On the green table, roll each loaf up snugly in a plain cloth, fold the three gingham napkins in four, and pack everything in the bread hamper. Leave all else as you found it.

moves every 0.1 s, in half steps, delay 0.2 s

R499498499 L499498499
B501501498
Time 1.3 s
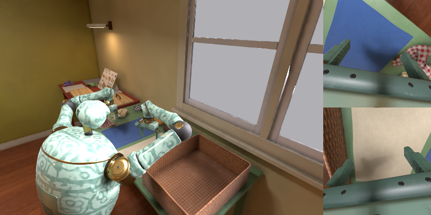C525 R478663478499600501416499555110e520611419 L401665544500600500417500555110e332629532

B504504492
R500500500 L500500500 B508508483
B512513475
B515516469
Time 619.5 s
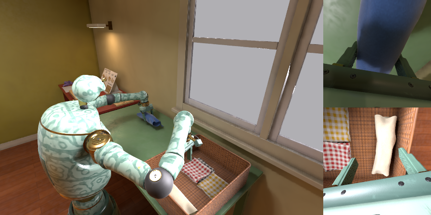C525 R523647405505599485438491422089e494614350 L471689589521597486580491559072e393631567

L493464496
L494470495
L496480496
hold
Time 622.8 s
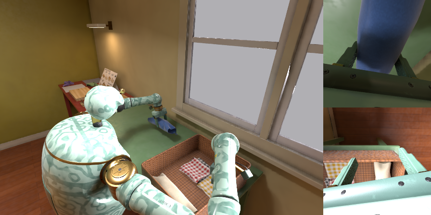C525 R555647362505599485438491422089e526614306 L501679544521597486580491559072e422627525

hold
hold
hold
hold
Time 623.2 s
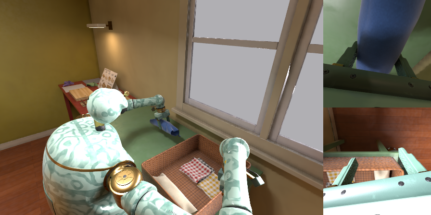C525 R559647356505599485438491422089e530614301 L505679539521597486580491559072e426627519

hold
hold
hold
hold
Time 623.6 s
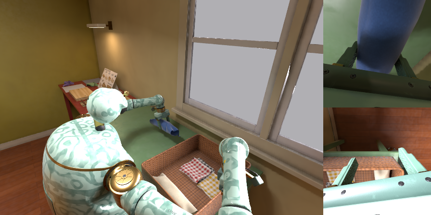C525 R559647357505599485438491422089e530614301 L505679539521597486580491559072e426627520

hold
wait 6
L497478497
L496458496
L494442492
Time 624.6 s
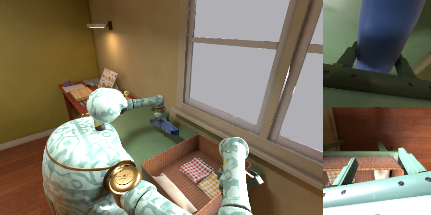C525 R559647357505599485438491422089e530614301 L505679539521597486580491559072e426627520

L494436486
L494432480
L493432475
L494436465
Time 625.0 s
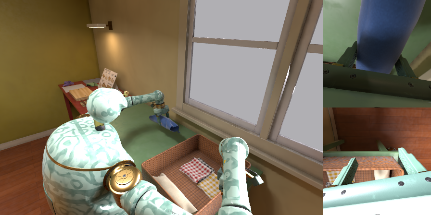C525 R559647357505599485438491422089e530614301 L504669538521597486580491559072e424622521

L497442456
L501452449
L505458442
L507466439
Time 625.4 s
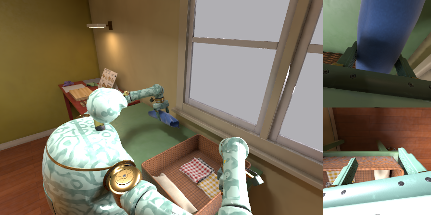C525 R559647357505599485438491422089e530614301 L503655530521597486580491559072e422616521

L509472435
L510480433
L510488430
L510492430e511484494
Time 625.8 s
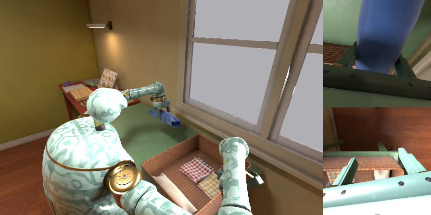C525 R559647357505599485438491422089e530614301 L504648517521597486580491559072e422611521

L511494432
L511494432
L513496430
L514494431
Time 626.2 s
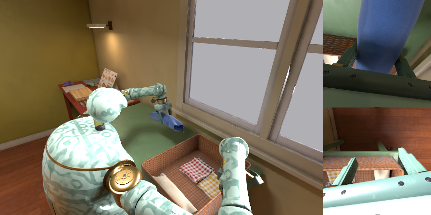C525 R559647357505599485438491422089e530614301 L507647502521597486580491559072e425609520

L514494431
L514496431
L514496431
L514496431
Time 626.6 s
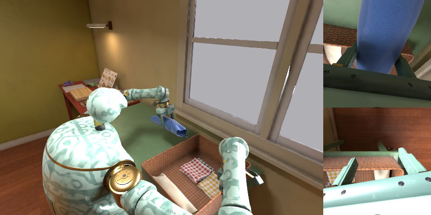C525 R559647357505599485438491422089e530614301 L510646487521597486580491559072e430607517

L514496431
L514496431500500497500
L516496433
L517496431
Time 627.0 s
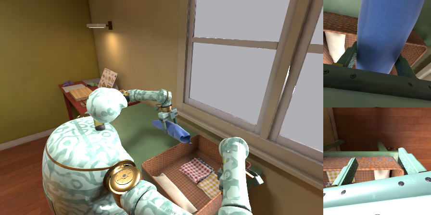C525 R559647357505599485438491422089e530614301 L513646472520597486580492559072e438604513

L517496431
L516496433
L514498431
L514500431
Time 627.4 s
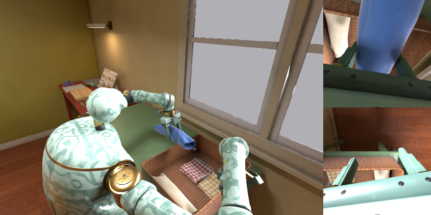C525 R559647357505599485438491422089e530614301 L517646457521597486580491559072e446602507

L517502431
L517502434
L517504434
L516508433
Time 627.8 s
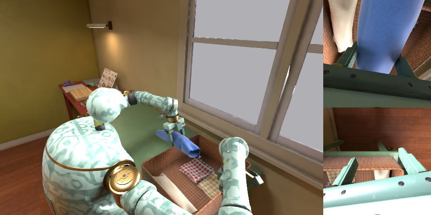C525 R559647357505599485438491422089e530614301 L520646443521597486580491559072e454601498

L517508431
L517510434
L516510438
L513508450
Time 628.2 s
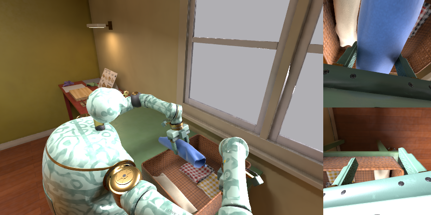C525 R559647357505599485438491422089e530614301 L524648428521597486580491559072e462600488

L510504466
L502500483
L498498496
hold
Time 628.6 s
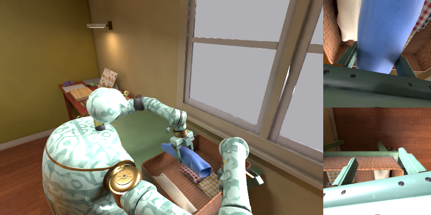C525 R559647357505599485438491422089e530614301 L527651417521597486580491559072e467601479

hold
hold
hold
hold
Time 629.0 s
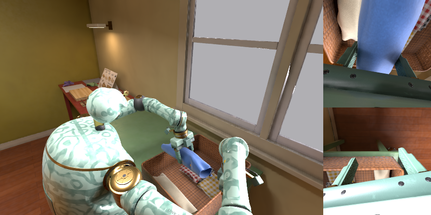C525 R559647357505599485438491422089e530614301 L527651416521597485580491559072e467601478

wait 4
L494510497
L493524493
L493538490
L492546488
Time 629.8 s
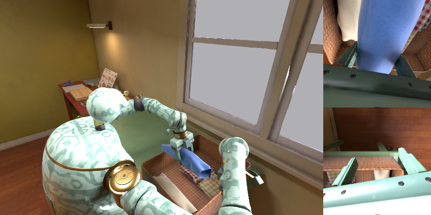C525 R559647357505599485438491422089e530614301 L527653416521597486580491559072e467602479

L492550488
L491548489
L491550492
L493550493
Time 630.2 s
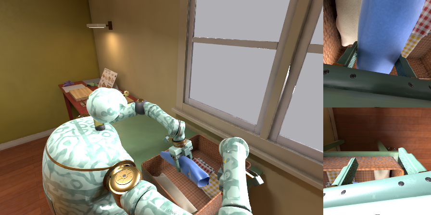C525 R559647357505599485438491422089e530614301 L525663414521597486580491559072e468607478

L494550495
L493550496
L494550497
L496548499
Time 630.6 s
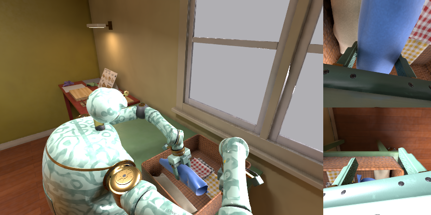C525 R559647357505599485438491422089e530614301 L524675412521597485580491559072e469614478

L497538497
L497526500
L497510500
hold
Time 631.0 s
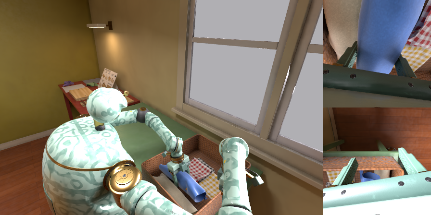C525 R559647357505599485438491422089e530614301 L524684412521597485580491559072e469620478

hold
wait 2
L499492499
L496484496501500501500
L493478493
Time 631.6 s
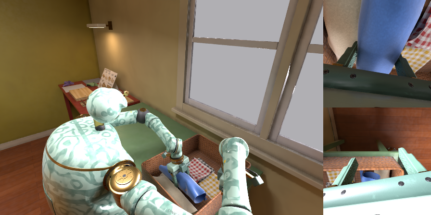C525 R559647357505599485438491422089e530614301 L524685412521597485580491559072e469622478

L488474492
L485476489
L482480487
L479486484
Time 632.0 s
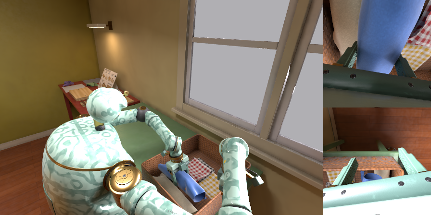C525 R559647357505599485438491422089e530614301 L522681410521597486580491559072e469619478

L478492485
L483494489
L487496491
hold
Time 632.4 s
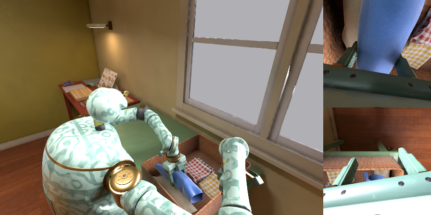C525 R559647357505599485438491422089e530614301 L518679407521597486580491559072e470616477

hold
hold
hold
hold
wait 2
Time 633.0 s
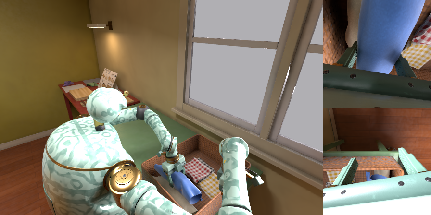C525 R559647357505599485438491422089e530614301 L517679406521597486580492559072e470615477

L501504501
L503512503
L507518507499500499500
L512518511
L515518514
L518516516
